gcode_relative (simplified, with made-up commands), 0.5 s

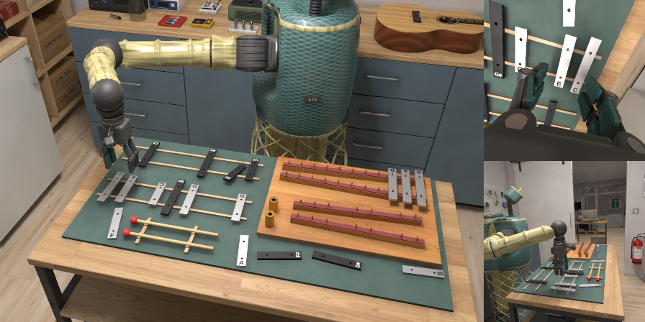R 577 -612 116, -1 2 -100, -25 -97 -1, 63. Base. Camera 1680 -252 977, -79 0 -61, -1 100 1

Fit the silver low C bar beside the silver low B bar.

G91 G1 X-2.1 Y-41.3 Z-10.6 A0.1 B-0.1 C0.0 S62.6
